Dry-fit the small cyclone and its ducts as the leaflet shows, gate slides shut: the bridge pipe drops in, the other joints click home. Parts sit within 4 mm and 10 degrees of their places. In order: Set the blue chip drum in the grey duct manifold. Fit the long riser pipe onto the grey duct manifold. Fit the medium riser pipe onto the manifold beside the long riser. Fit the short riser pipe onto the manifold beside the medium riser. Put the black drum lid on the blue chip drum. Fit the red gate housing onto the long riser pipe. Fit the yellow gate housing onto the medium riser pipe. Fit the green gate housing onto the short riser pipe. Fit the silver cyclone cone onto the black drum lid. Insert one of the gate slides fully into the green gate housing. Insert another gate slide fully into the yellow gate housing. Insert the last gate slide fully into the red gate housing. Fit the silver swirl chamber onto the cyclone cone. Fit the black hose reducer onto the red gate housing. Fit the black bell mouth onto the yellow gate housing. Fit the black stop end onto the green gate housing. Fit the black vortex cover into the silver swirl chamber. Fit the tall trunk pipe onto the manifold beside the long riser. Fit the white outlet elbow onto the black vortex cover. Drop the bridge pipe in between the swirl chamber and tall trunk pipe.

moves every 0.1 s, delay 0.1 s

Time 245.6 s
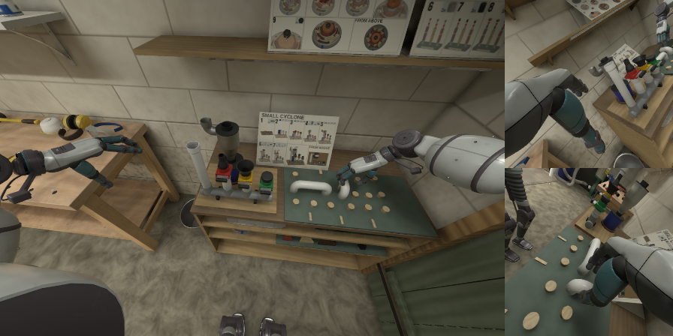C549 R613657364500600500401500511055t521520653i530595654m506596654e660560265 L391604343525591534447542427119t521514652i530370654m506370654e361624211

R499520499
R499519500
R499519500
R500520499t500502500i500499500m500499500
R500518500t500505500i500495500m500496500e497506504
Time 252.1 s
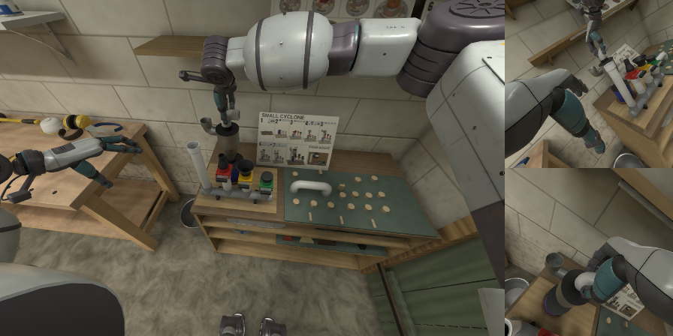C549 R474592397498600500508500600031t521531653i529583655m506583654e582521331 L391604343525591534447542427119t521514652i530370654m506370654e361624211

R500512500
R499516500t502528492
R499517500t503530491i500480494m501491498
Rt504533489i500477493m501490497
Rt504535488i500476492m501489496
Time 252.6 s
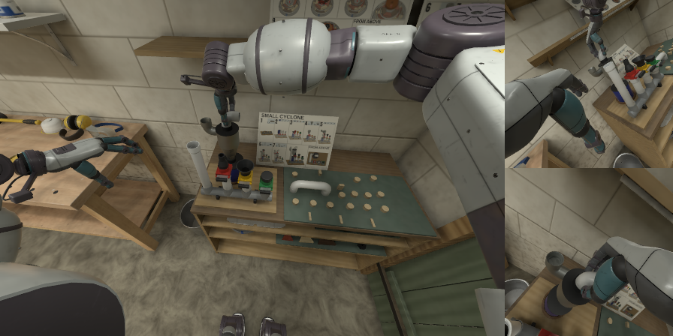C549 R474594398497600501508499600031t521532653i530583655m506582654e582523332 L391605344524591534447542427119t521514652i530370654m506370654e360624212

Ri499475492
R500513501
R500509501
R499504501
R499499501t504534489i500476493m500490497e499495500
R499496500t504533490i500478493e499493499
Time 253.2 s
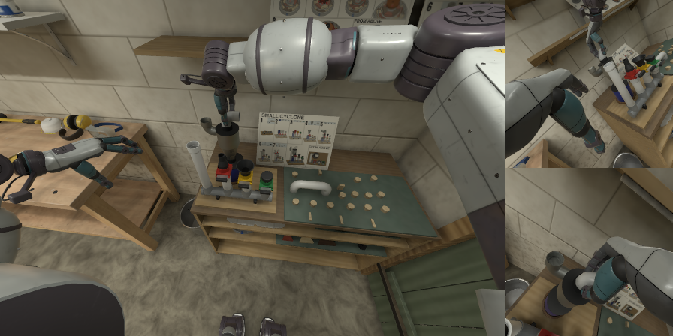C549 R474593397497600500508500600030t520531653i529583654m506582654e582523331 L391605343524591534447542427119t521514652i530370654m506370654e360624211

R500496500t504531491m500491497
Rt503527492i499481494m501492497
Rt503523494i499484495m501493497
Rt502521495i499485496
Rt502519495i499487496m500494497
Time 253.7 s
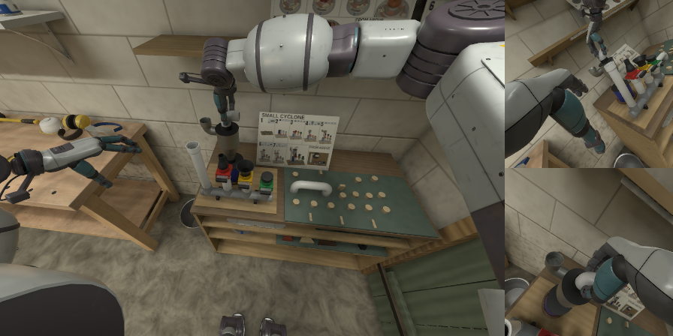C549 R474593396498600500508500600031t521531653i530583655m506582654e582522330 L391604343525591534447542427119t521514652i530370654m506370654e361623210

Rt502518496m500495498
hold
R500502499t503523494i500484496m500493497
R500504499t502518496i500488497m500495498
Rt500505499i500497499m500498499
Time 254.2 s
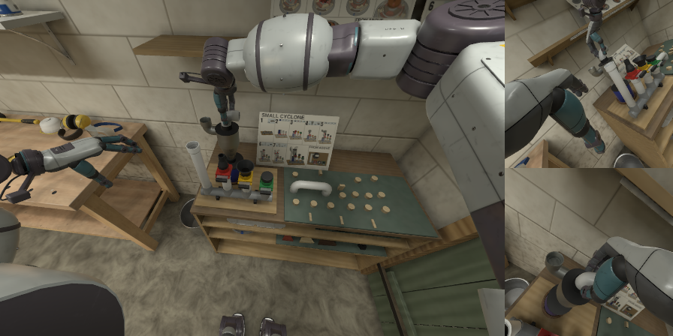C549 R474593396498600500508500600032t521531653i530583655m506582654e582522330 L391604343525591534447542427119t521514652i530370654m506370654e361623210

Rt500499500i499500500m500501500
Rt500499500i500501500
Rt500499500i500501500m500501500
Rt500499500i500501500m500501500
R500502500t500497500i500503500m500504500
Rt501494500i500507500m500507500
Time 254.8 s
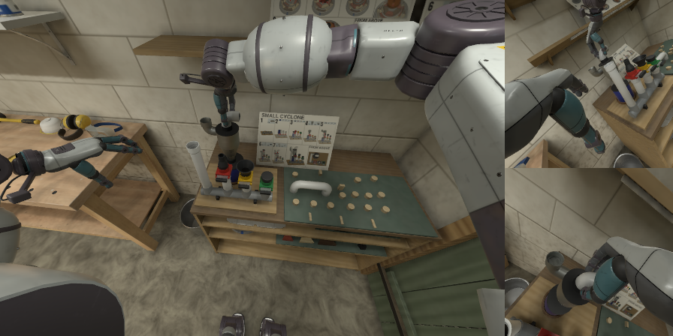C549 R474593396498600500508500600036t520528653i530585655m505584654e582522331 L391604343525591534447542427119t521514652i530370654m506370654e361623211

Rt501493500i500509500m500509500
Rt501496500i500506500
hold
hold
R500498500
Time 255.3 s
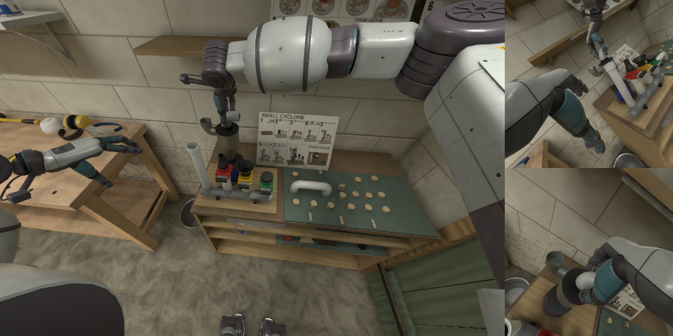C549 R474594396498600500508500600052t521522653i530594655m505594654e582522331 L391604343525591534447542427119t521514652i530370654m506370654e361623211

R500488500
R500476500t500499500i500501500m501501500
R501463500t500498500m501502500e502479495
R506458498e506476493
R522462493t500499500m500501500e521479489
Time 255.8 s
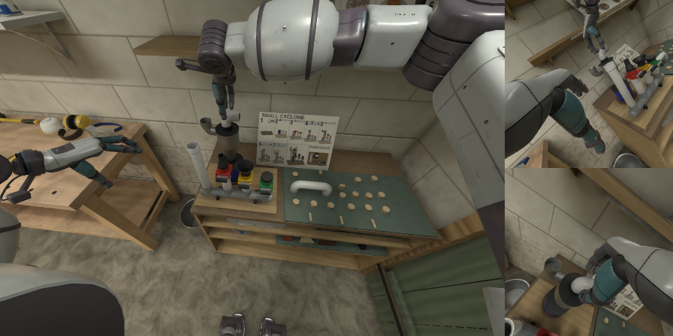C549 R475582396498600500508500600054t521521653i530595655m506595655e583518330 L391604343525591534447542427119t521514652i530370654m506370654e361623210

R538477489500501500500e536488485
R548499488e543499484
R549516488e544507484
R546532488499500499500e541516486
R541536488e537518486
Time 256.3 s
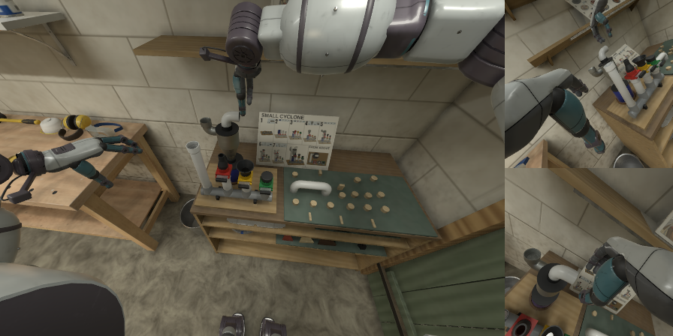C549 R495579391498600501509500600055t521520653i530595655m506596655e600513322 L391605343525591534447542427119t521514652i530370654m506370654e360623211

R539536488e535518485
R540538488e534519484
R541538488e533520482
R542537489500501499500e532519481
R541537489e531519480
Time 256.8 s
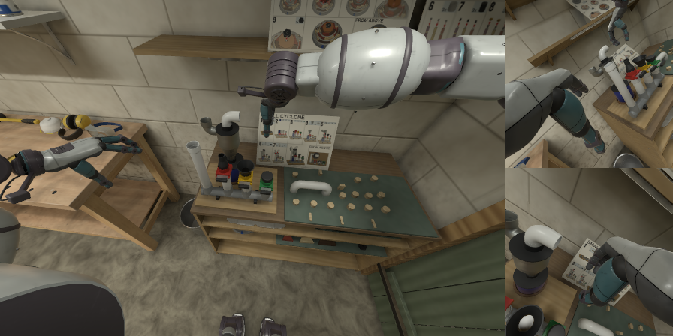C549 R516598384498600501509500600055t521520653i530595655m506596655e619523314 L391604343525591535447542427119t521514652i530370654m506370654e361624211

R540539488e531521479
R540537489e530519477
R541537488e529519475
R541538488e527519475
R541537488500501500500e526518474
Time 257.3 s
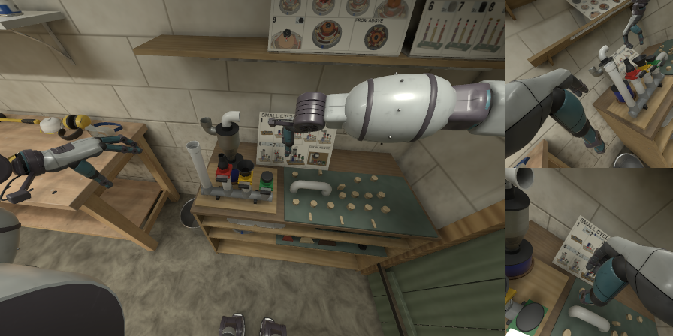C549 R537618378499600500509500600055t521520653i530595655m506596655e635533302 L391604343525591534447542427119t521514652i530370654m506370654e361624210

R541538488e524518474
R540538489
R538540489500500499500
R535542490
R527545492e510519486
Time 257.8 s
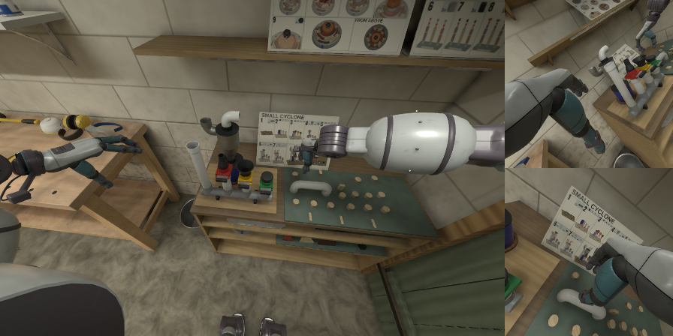C549 R558638372500600500510500599055t521520653i530595655m506596655e647543289 L391604343525591534447542427119t521514652i530370654m506370654e361624211

R519545495e504518493
R509538497e499517499
R504526499e498513501
R501514500e498507502
Re499503501
